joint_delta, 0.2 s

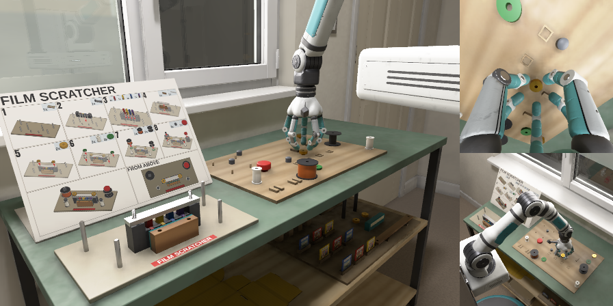R joints -1 51 99 0 29 0, 594 7 806, 0 0 -100, 100 1 0, 48, tips 0 -32 146, 30 -10 146, 19 26 146, -18 26 146, -31 -10 146. Torso joints 734. Base. Camera -280 626 1103, 88 -37 -29, -39 -92 -2

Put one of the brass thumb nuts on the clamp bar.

R500501500500498501499t500502500i499500500m499499500r501499500l501500500 B500500500
